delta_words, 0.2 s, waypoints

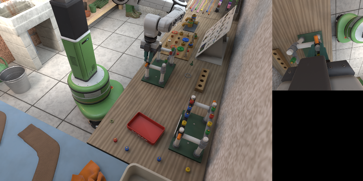R 76 669 864, -4 100 -7, -90 0 43, 18. Base. Camera 837, 1 74 68, 100 -1 0

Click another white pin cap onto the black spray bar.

R up 5 tipaway 0 close 18 B500500500
